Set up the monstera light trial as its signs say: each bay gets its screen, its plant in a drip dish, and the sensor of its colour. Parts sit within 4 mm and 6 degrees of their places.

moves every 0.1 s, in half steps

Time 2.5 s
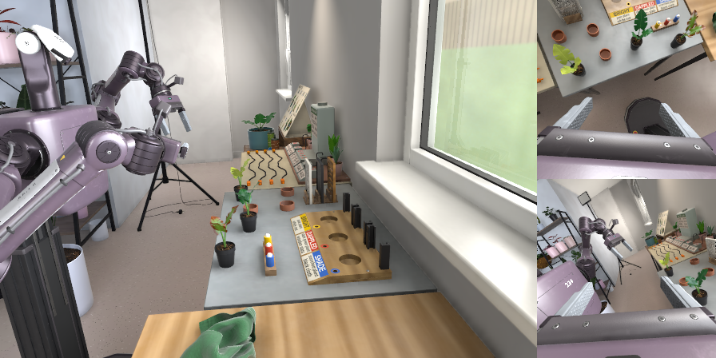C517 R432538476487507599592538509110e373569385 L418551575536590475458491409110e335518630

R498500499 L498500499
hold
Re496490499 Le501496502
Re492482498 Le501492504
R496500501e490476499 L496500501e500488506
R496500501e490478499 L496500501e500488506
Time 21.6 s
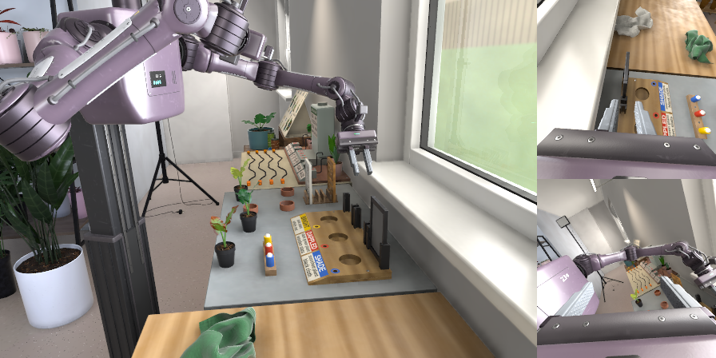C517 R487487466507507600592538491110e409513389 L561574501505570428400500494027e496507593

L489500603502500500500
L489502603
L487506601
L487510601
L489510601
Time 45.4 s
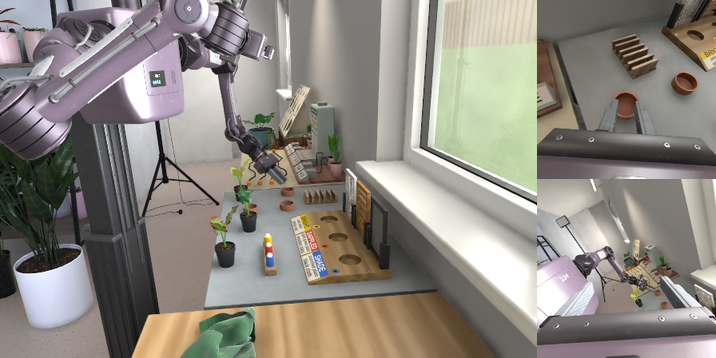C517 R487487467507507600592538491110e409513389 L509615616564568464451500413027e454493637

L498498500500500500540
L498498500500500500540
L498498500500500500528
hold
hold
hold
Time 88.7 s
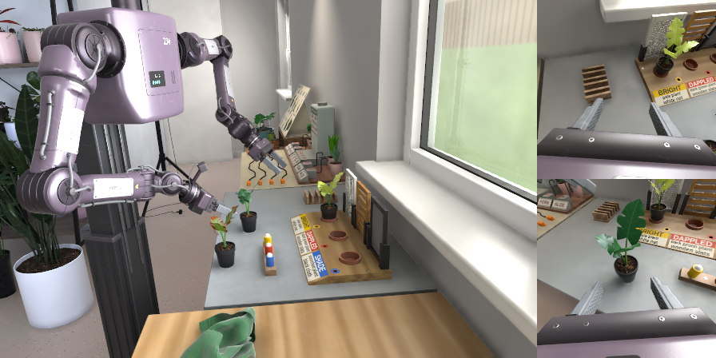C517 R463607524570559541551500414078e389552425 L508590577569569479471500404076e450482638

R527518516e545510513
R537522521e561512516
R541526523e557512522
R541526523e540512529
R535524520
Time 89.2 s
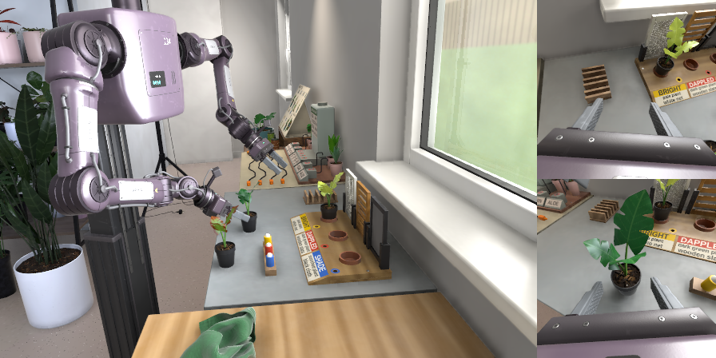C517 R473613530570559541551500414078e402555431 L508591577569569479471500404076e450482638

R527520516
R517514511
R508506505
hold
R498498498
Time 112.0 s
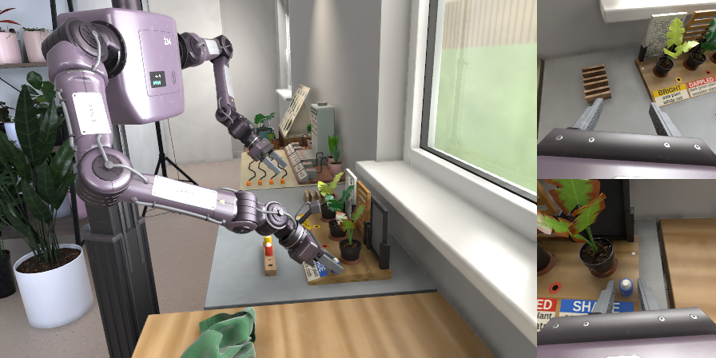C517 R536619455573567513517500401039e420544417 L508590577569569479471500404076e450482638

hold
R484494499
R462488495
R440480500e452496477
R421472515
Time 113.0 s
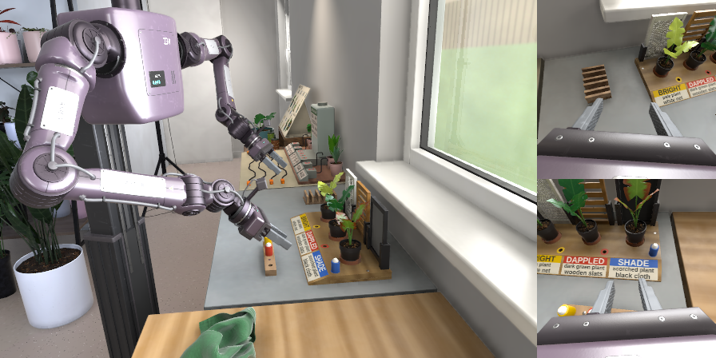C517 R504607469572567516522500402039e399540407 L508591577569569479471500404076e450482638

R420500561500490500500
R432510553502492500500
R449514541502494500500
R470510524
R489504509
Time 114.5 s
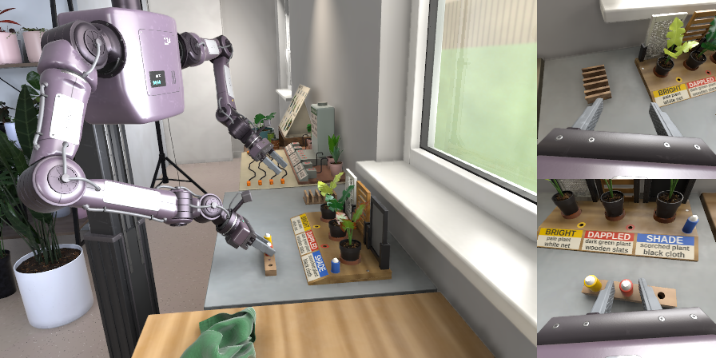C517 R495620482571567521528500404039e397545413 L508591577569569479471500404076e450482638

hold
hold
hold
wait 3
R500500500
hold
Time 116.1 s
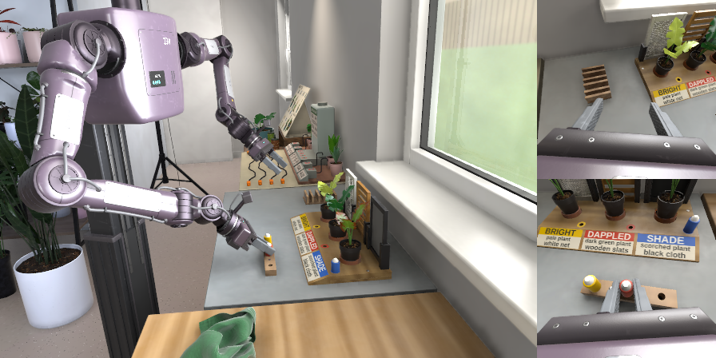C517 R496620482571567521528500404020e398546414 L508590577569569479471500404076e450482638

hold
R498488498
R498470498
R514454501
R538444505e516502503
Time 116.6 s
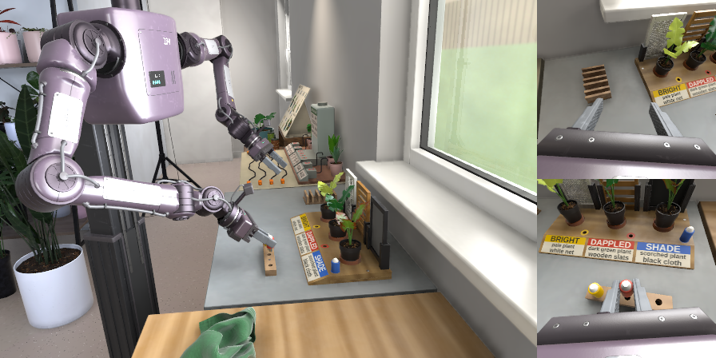C517 R498613483571567521528500404020e398544412 L508590577569569479471500404076e450482638

R563448510
R581462514
R591480514
R593500515500502500500
R591516514
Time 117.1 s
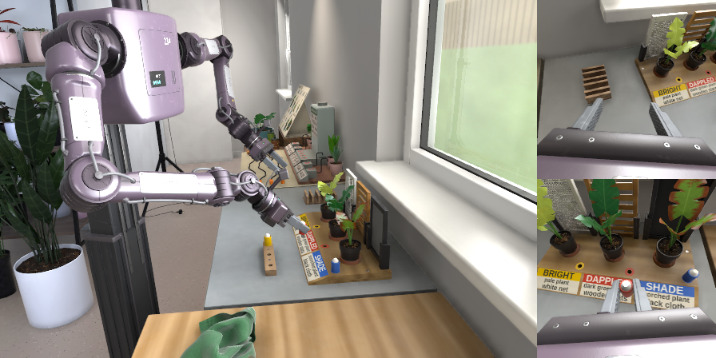C517 R522608487572567520527500404020e412548420 L508591577569569479471500404076e450482638

R583522514500500500500
R563526510
R536530504
R514522501
R502508498
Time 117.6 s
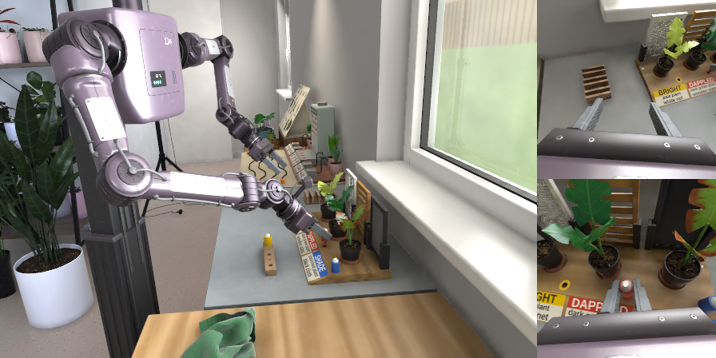C517 R535615489571567521528500404020e424549429 L508591577569569479471500404076e450482638

hold
hold
hold
R496504498
R496508498
R496510500
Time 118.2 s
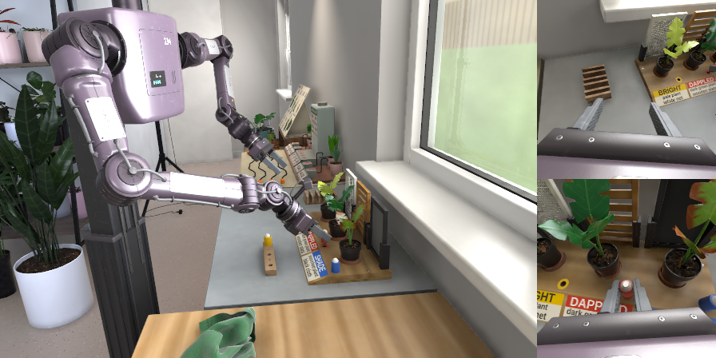C517 R535616489571567521528500404020e424549430 L508591577569569479471500404076e450482638

R496510500
R496514498
R498516498
hold
hold
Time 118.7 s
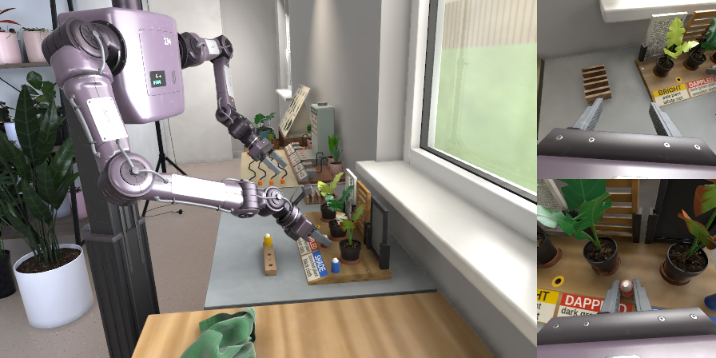C517 R535620489571567521528500404020e425550431 L508590577569569479471500404076e450482638

hold
R496500500500500500519
hold
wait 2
R498498498
hold
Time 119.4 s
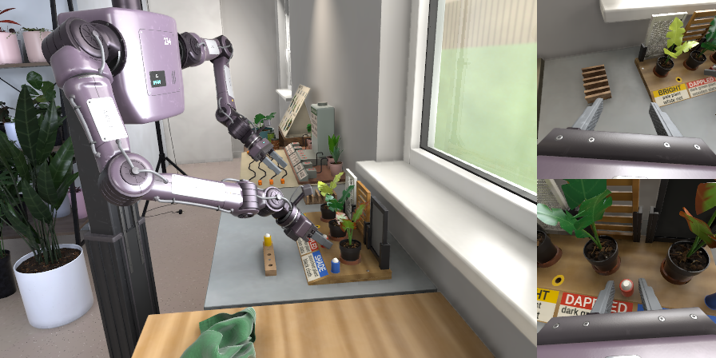C517 R535620489571567521528500404039e424550431 L508591577569569479471500404076e450482638

R490492495
R472484494
R450476495e462502475
R432470499500498500500e450502468
R421466505500496498500
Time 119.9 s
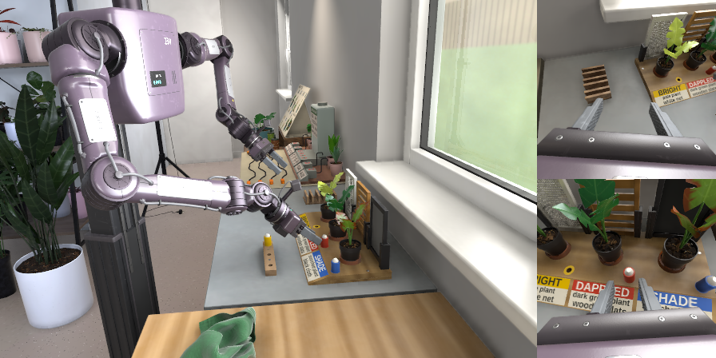C517 R525615488571567521528500404039e416550425 L508591577569569479471500404076e450482638

R417464510500492498500
R413470514500490498500
R411478516500492498500
R411488516500492500500
R417498516500492500500
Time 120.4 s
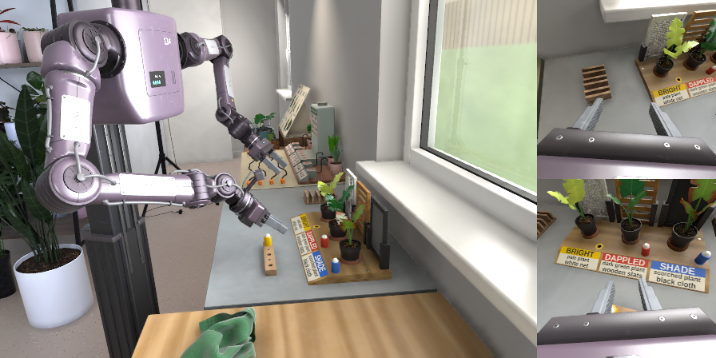C517 R501608492570566526535500407039e403546415 L508590577569569479471500404076e450482638

R429506515500494498500
R449510510
R470508506
hold
hold
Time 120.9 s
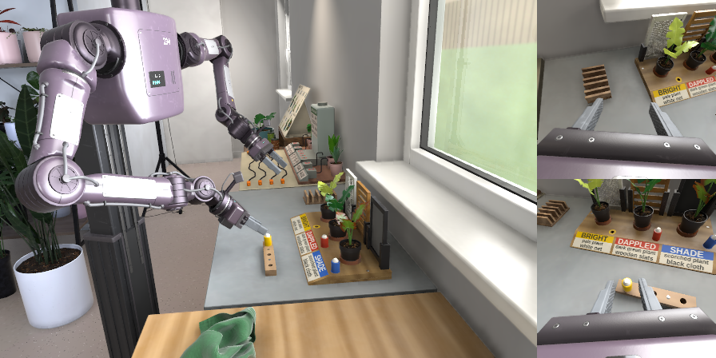C517 R490610495570566528538499407039e397545413 L508590577569569479471500404076e450482638

hold
hold
R504514502
R510528505
R514536505
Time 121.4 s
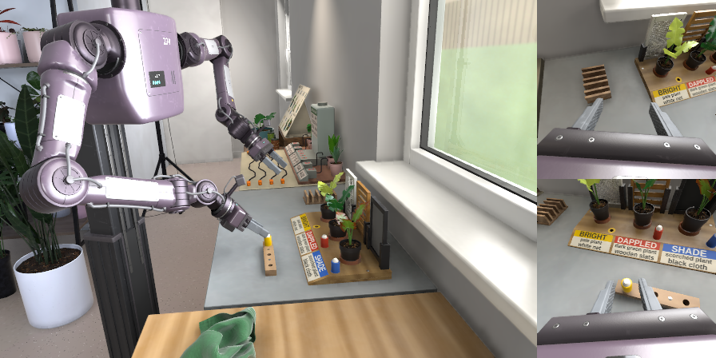C517 R491613495570566528538499407039e398546415 L508590577569569479471500404076e450482638

R516536505502500500500
R512530505e507512521
R508520503e503510516
R502510500
hold
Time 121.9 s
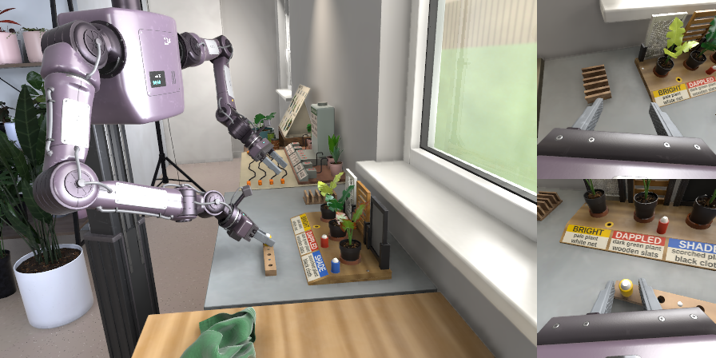C517 R494620497570566529538500407039e400549419 L508591577569569479471500404076e450482638

hold
hold
R498500500500500500478
hold
hold
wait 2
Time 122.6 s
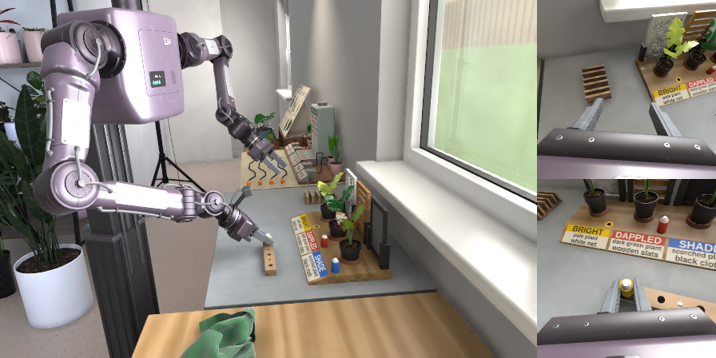C517 R494620497570566529538500407020e400549419 L508590577569569479471500404076e450482638

hold
R498486500
R500466500
R515450509
R540444527
R565450543
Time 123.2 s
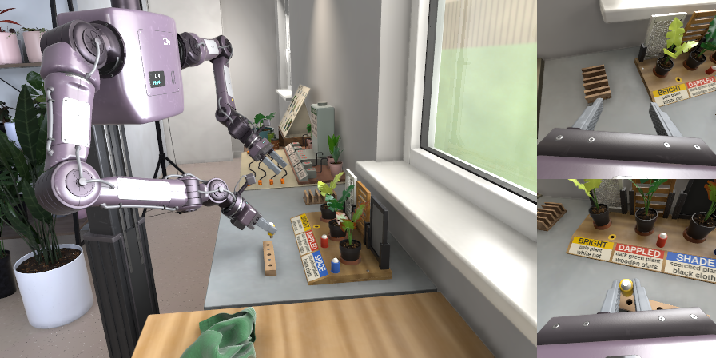C517 R499611500570566529538500407020e403549419 L508590577569569479471500404076e450482638

R580466554
R584484558
R586500558
R582514556
R577522551e563502581
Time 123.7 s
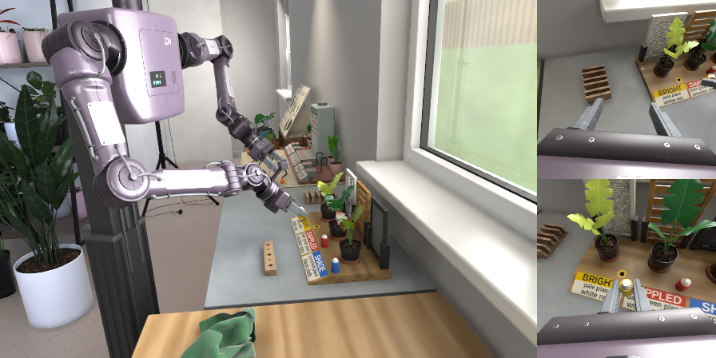C517 R521608514570566529538500407020e422553437 L508591578569569479471500404076e450482638

R559526540
R536528525
R515522509
R502510502
hold
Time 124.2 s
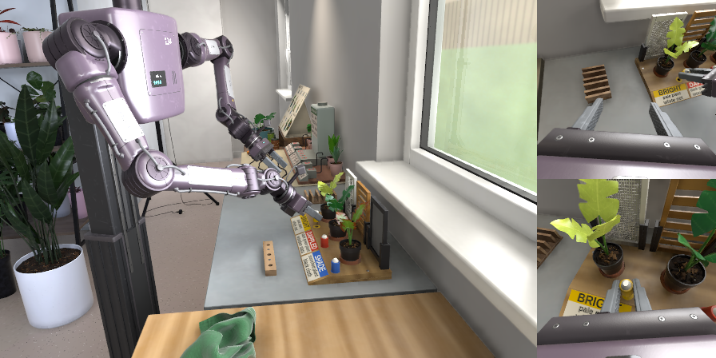C517 R533615522570566529538500407020e430552448 L508591577569569479471500404076e450482638

hold
hold
R498504498
R498508498
R498508498
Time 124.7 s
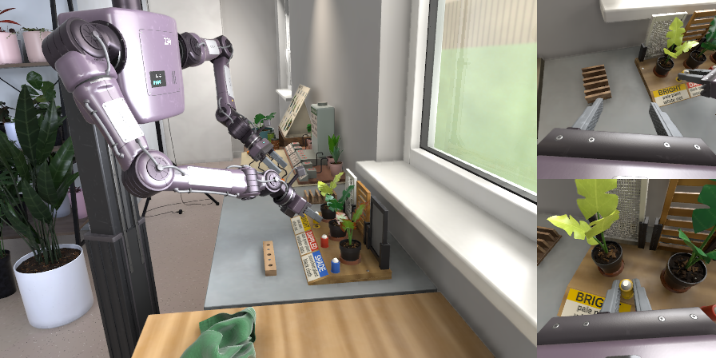C517 R533616522570566529538500407020e430552448 L508591577569569479471500404076e450482638

R498510498
R496514500
R496514500
hold
R498502498
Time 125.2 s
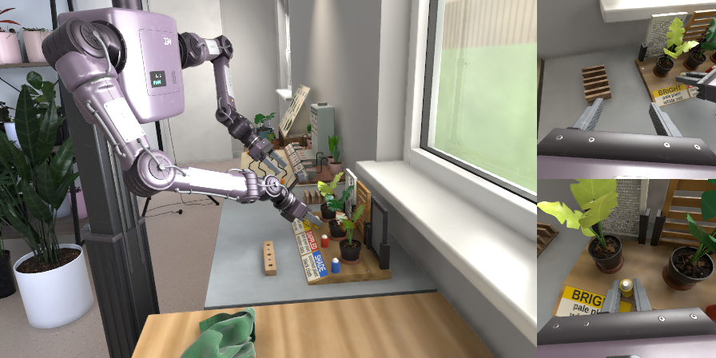C517 R533619522570566529538500407020e430552449 L508590577569569479471500404076e450482638

hold
hold
R498498498500500500519
hold
hold
R496498500
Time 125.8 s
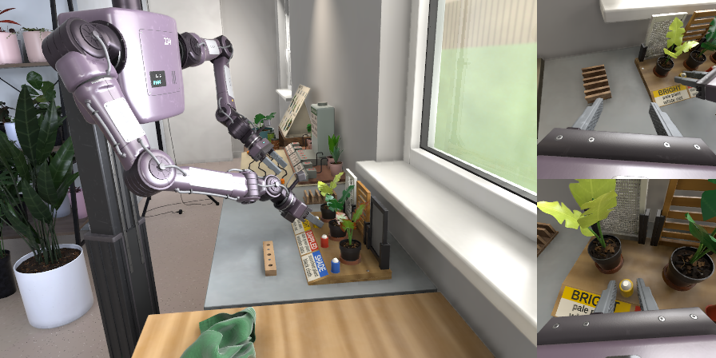C517 R533619522570566529538500407039e430552450 L508590577569569479471500404076e450482638

hold
hold
R494496496
R483488489
R467480480
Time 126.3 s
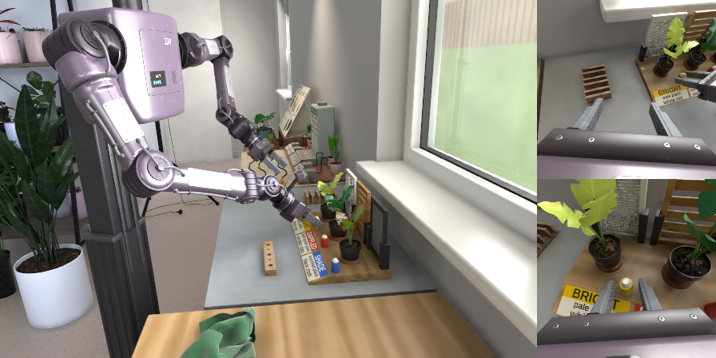C517 R531618521570566528538500407039e429553448 L508591578569569479471500404076e450482638

R454468463
R448462444e452502435
R448458434e449498430
R449458432e449490430
R452458435e452484435
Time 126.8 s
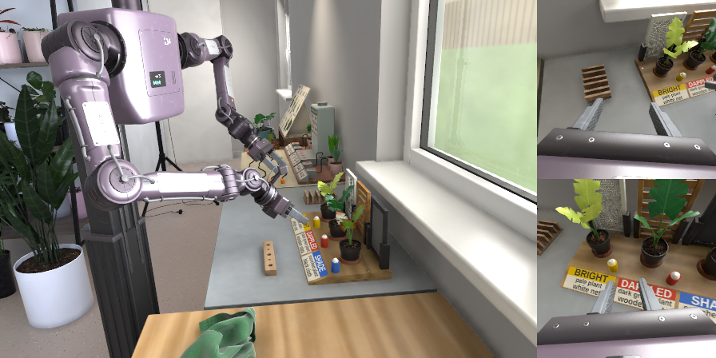C517 R519610509570566529538500407039e416552430 L508590577569569479471500404076e450482638

R456462439
R465472451
R478480464
R489490481
hold
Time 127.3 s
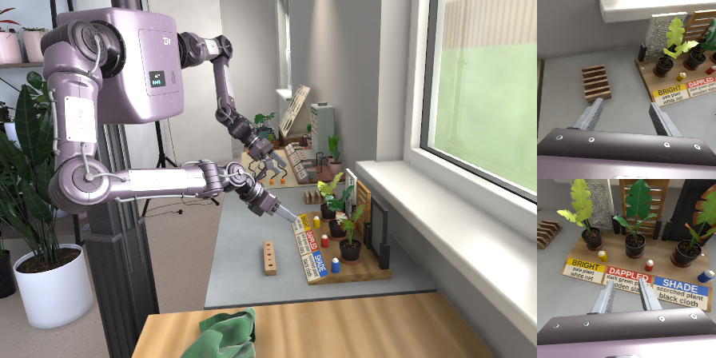C517 R510602495570566529538500407039e408548418 L508590577569569479471500404076e450482638

hold
R498498498
hold
hold
hold
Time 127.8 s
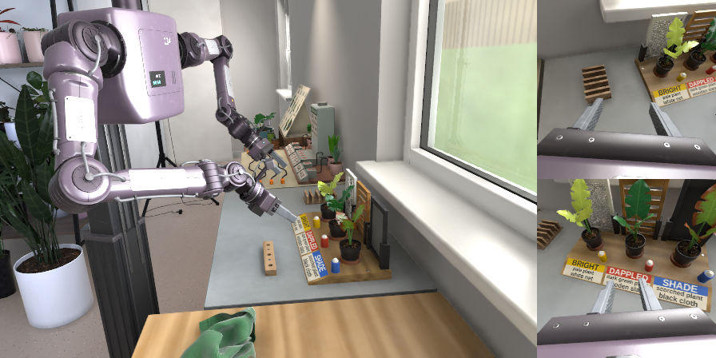C517 R511602495570566529538500407039e408548418 L508590577569569479471500404076e450482638

hold
hold
hold
hold
hold
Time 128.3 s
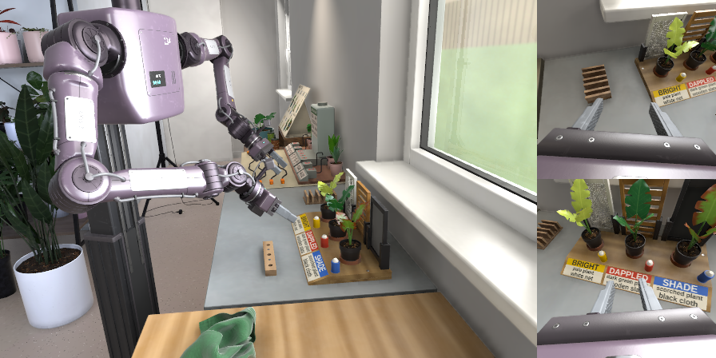C517 R510602495570566529538500407039e408548418 L508591577569569479471500404076e450482638

done
